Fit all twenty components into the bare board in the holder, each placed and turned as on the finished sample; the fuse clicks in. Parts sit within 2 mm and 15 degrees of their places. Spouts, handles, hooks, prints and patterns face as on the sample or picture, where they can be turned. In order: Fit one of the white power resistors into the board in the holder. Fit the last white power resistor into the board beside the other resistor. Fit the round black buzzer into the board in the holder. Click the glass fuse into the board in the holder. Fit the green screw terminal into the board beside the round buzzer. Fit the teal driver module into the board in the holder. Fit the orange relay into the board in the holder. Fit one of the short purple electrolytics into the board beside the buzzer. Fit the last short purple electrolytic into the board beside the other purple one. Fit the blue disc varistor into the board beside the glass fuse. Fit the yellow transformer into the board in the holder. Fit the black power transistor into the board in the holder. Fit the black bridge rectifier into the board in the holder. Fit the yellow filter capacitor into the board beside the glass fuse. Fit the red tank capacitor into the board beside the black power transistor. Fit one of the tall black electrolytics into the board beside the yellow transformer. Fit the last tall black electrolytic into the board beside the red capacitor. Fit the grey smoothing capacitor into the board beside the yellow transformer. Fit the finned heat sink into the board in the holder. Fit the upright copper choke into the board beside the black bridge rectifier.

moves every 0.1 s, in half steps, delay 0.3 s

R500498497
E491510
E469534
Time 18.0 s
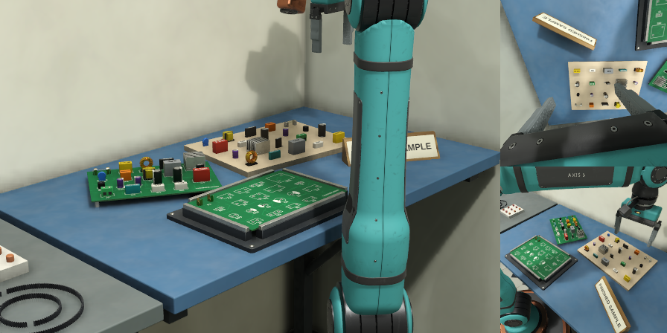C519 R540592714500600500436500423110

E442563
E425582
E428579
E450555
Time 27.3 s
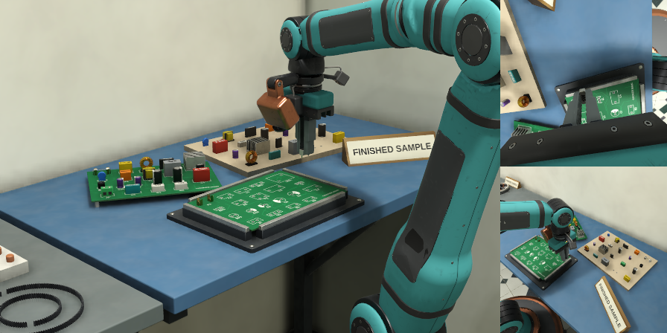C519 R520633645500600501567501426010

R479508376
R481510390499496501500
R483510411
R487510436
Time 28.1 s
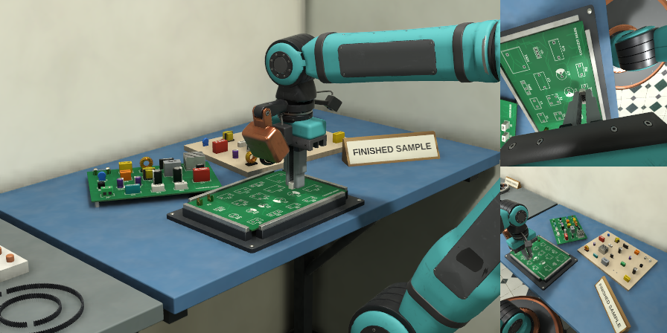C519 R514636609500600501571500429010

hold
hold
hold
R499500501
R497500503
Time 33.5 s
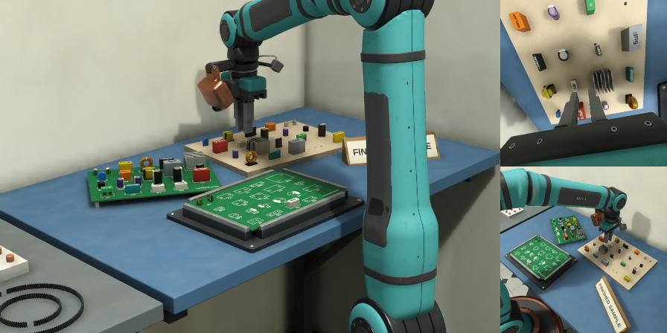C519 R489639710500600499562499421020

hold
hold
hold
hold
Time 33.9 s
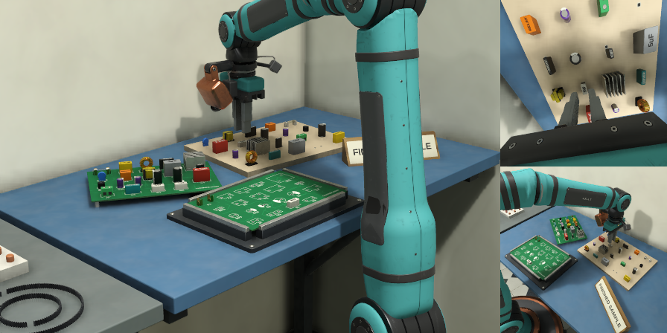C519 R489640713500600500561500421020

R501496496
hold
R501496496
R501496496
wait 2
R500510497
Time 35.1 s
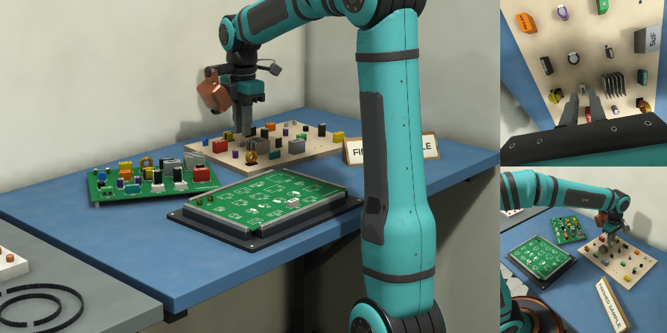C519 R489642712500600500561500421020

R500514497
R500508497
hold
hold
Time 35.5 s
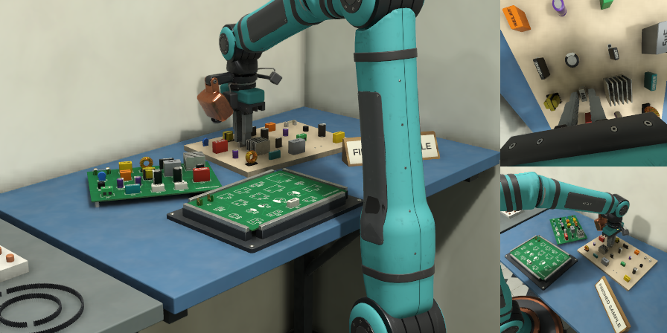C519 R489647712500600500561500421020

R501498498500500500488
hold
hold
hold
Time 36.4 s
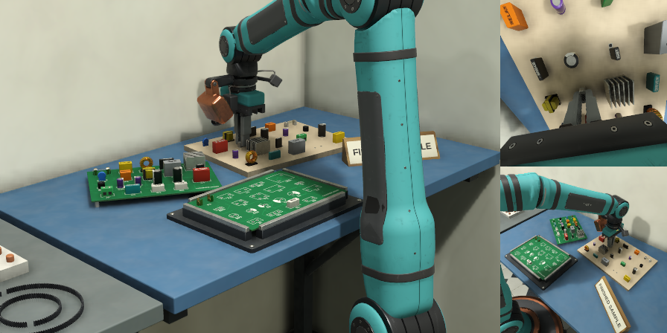C519 R489648712500600500561500421010

hold
hold
hold
R501496498
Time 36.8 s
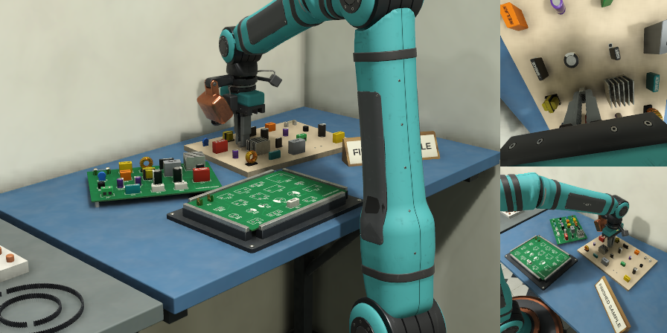C519 R489648712500600500561500421010

hold
R501494498
hold
R501494498
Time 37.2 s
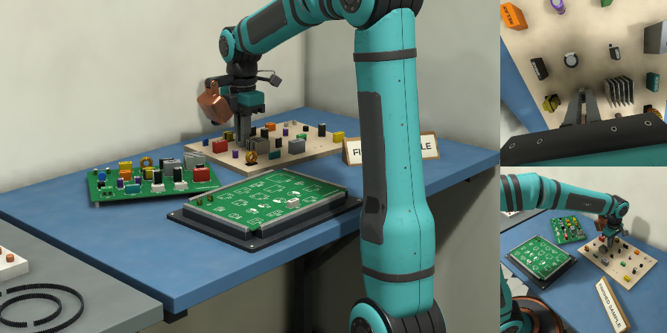C519 R489648712500600500561500421010

R500494497
hold
R498494499
R500494500
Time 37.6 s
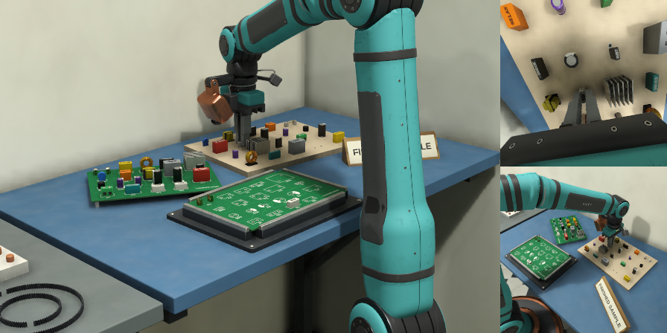C519 R489647712500600499561500421010

R501494498
R501494498
hold
R501494498
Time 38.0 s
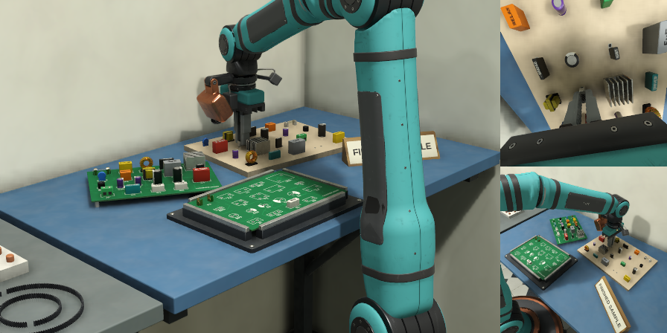C519 R489647712500600500561500421010

R500494497
R500494497
R500494497
hold
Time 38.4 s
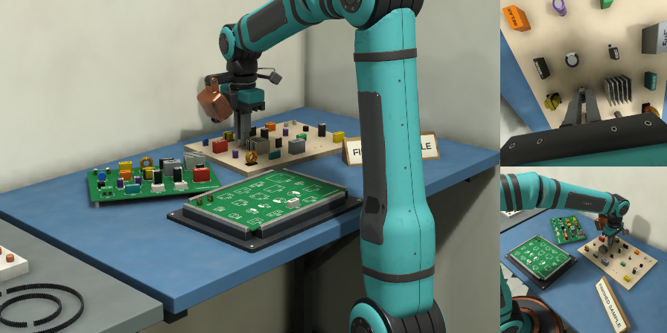C519 R489646712500600499561500421010

hold
R501496498
hold
hold
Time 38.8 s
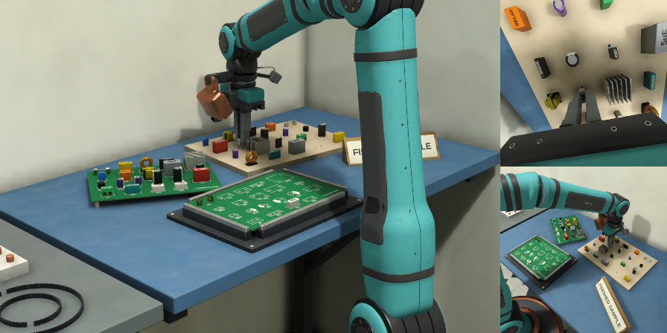C519 R489646712500600500561500421010

R500496497
hold
hold
hold
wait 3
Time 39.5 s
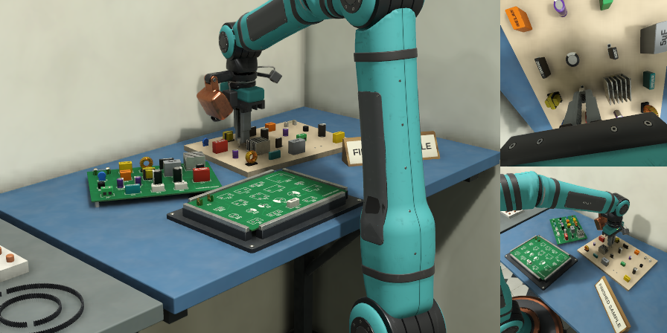C519 R489645712500600500561500421010

hold
hold
R501472498
R502448494
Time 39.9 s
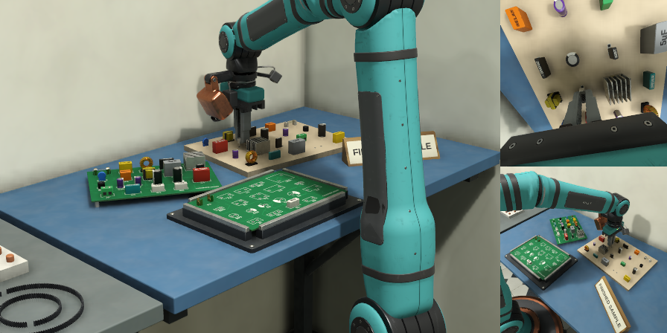C519 R489645712500600500561500421010

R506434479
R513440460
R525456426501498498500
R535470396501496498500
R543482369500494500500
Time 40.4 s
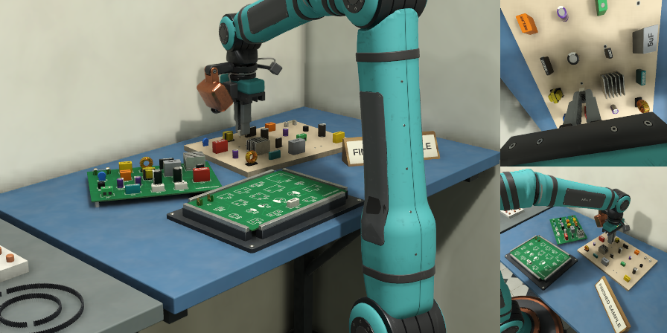C519 R489638711500600500561500421010

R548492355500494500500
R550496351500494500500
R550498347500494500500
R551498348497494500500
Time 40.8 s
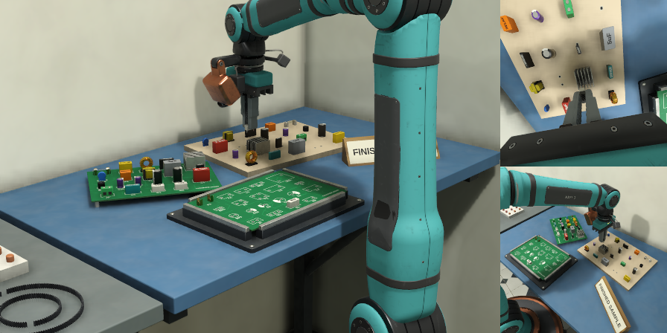C519 R495633693500600500563500422010

R551498347497494500500
R551498349497494500500
R553498349500494500500
R553502348500494500500
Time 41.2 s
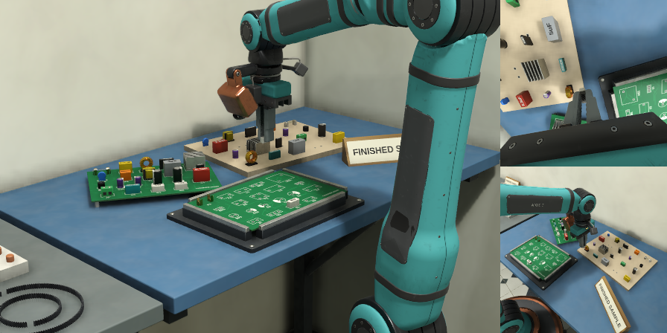C519 R504633667500600500566500425010

R551504349500494500500
R550512355
R546516367497496500500
R538520395497496500500
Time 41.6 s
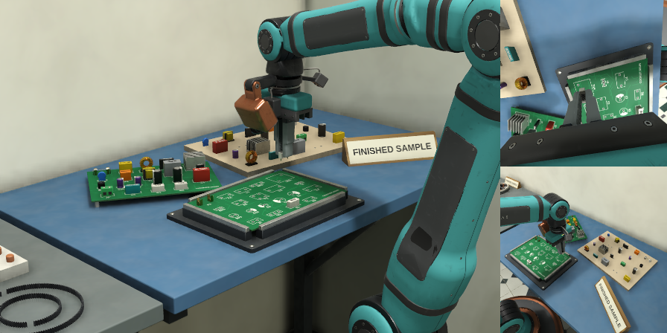C519 R513633641500600501568501427010

R526520425
R514514457
hold
hold
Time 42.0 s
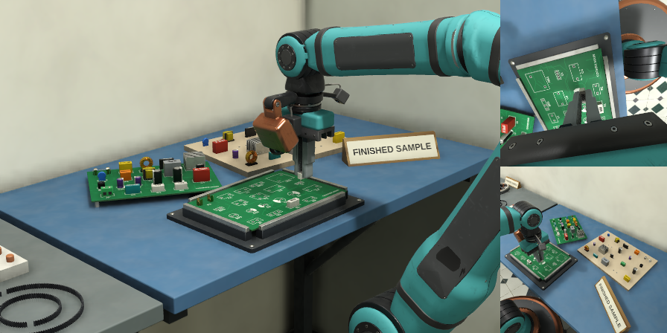C519 R520636619500600501570500429010

hold
hold
hold
hold
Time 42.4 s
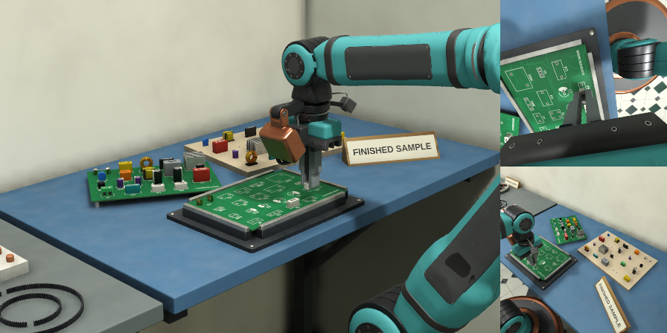C519 R522638616500600500571500429010

R500500503
hold
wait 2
R500508500
R500518500
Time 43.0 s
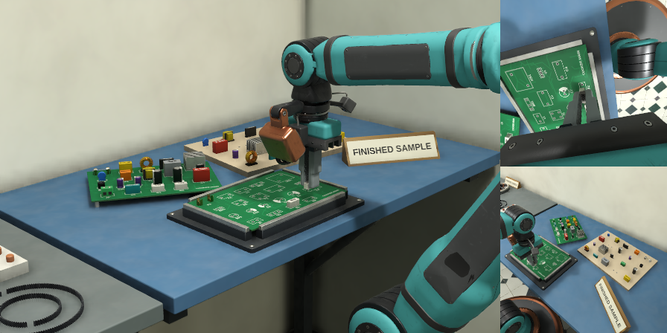C519 R522638616500600500571500429010

R499522501
R499522501
R500518500
R500516500
R500512500
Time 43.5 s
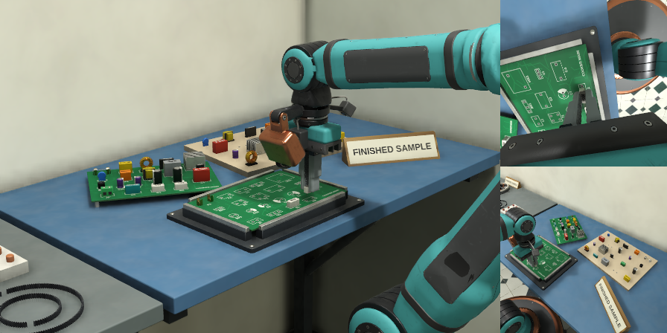C519 R521641616500600500571500429010

R500508500
R500504500
hold
hold
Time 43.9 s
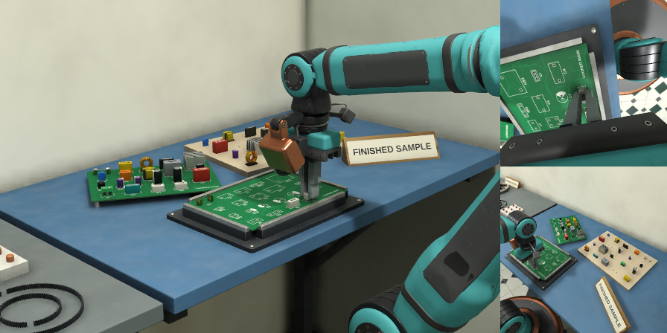C519 R521644616500600500571500429010

R500500500500498500507
hold
hold
hold
hold
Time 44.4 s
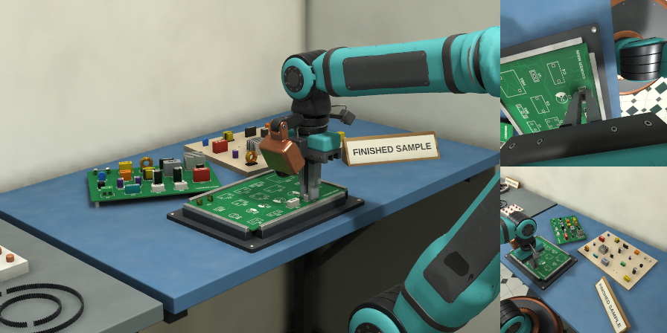C519 R521644616500600500571500429017

hold
R500474500
R501452504
R501450518500502500500
R503466540500502500505
R502480576
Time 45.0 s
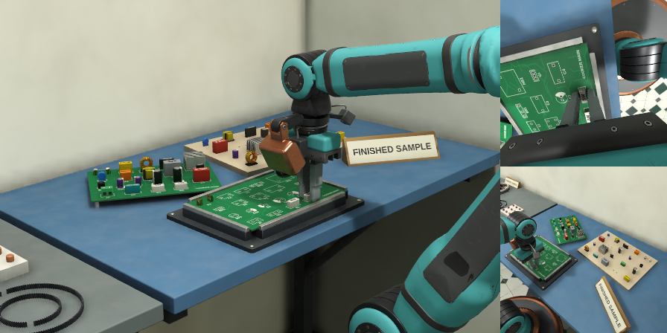C519 R521642616500600500571500430017

R504488606500504500500
R506492633
R507498647501506499500
R508500655
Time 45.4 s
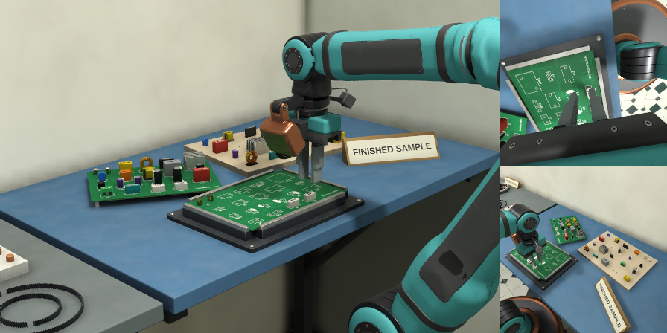C519 R522636624500600500571500429022

R509500658501504499500
R510500658501504499500
R511500658501506499500
R511500657
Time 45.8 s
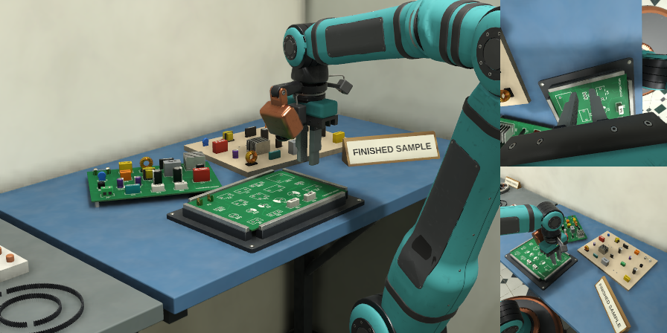C519 R523635649500600499568500427022

R509500657501504499500
R509500655503504500500
R508500657503504500500
R508500655502506501500
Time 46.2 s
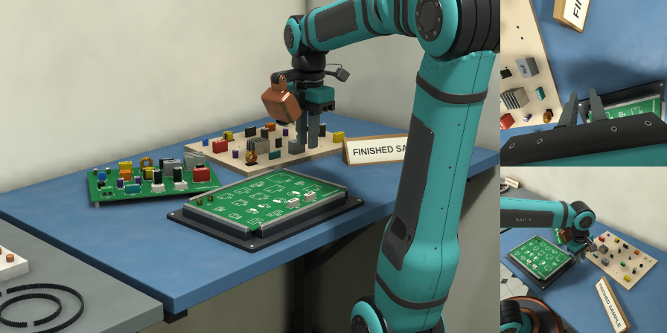C519 R524635673500600499567500425022

R509500655
R508502654501506498500
R508504653
R507508646501504498500
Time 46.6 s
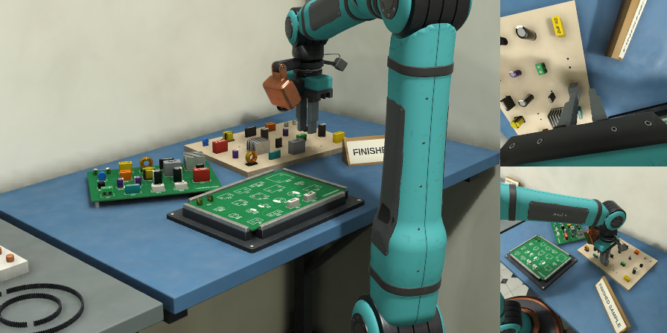C519 R525636703499600499564500423022

R507514634
R505516606502504501500
R503516577
R503508541503502500500
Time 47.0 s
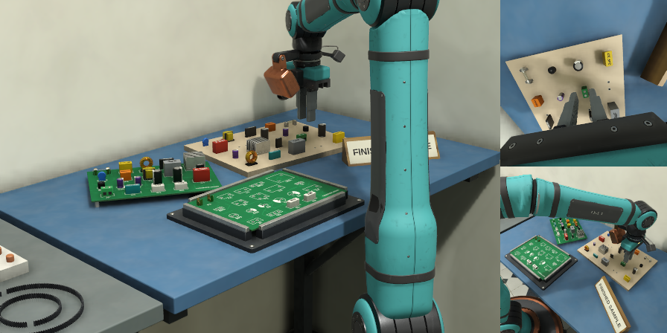C519 R527637729500600499562499422022

R502504517
R500498503
hold
hold
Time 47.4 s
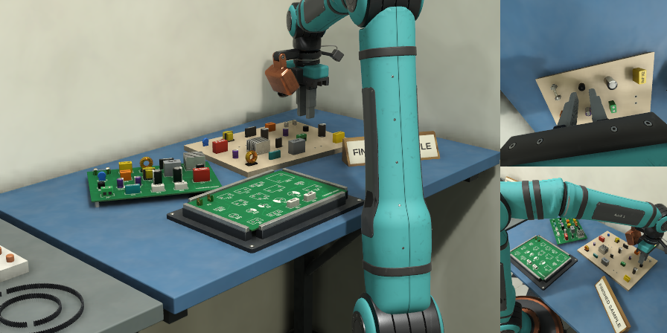C519 R527640742500600499561500421022

hold
hold
R501496496
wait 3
R500510497
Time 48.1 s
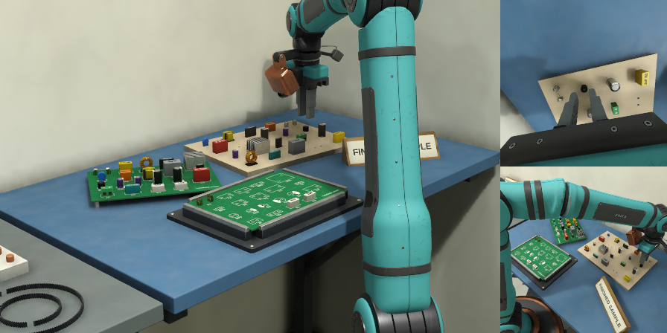C519 R528640742500600500561500421022

R500522497
R500530497
R500530497
R500524497
R500520497
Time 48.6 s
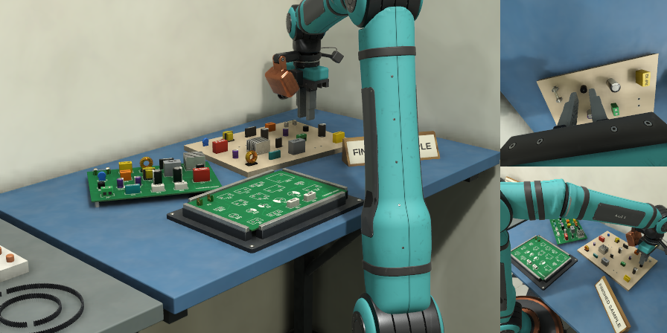C519 R527642742500600500561500421022

R500514497
R500510497
hold
hold
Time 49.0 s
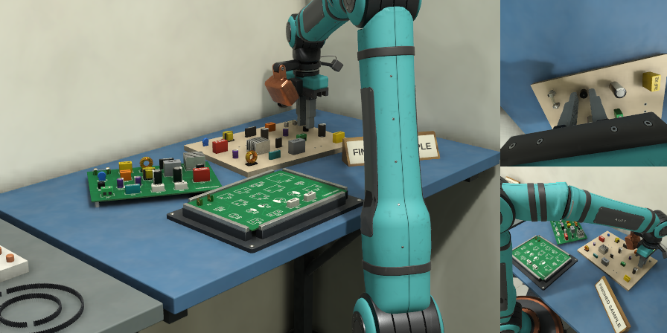C519 R527647742500600500561500421022

hold
R501496498500500500488
hold
hold
